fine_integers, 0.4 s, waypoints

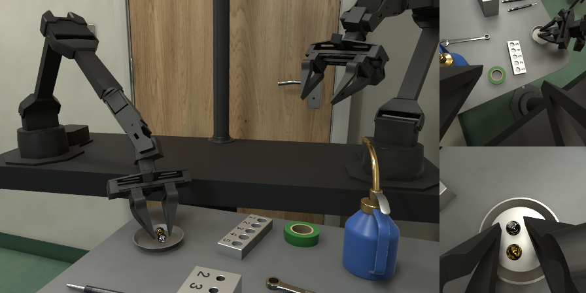R 415 10 23, 51 38 -77, 60 -80 0, 26. L 295 275 250, 45 -44 -78, -69 -73 2, 66. Camera 979 226 333, -95 -19 -25, -19 98 0
41544,1021,2268,-26276,-8718,-9538,2613,29544,27480,25007,25519,-10055,8849,6600

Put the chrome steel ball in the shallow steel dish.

41220,417,6131,-26046,-8623,-9835,4819,29551,27475,24999,25514,-10048,8859,6600
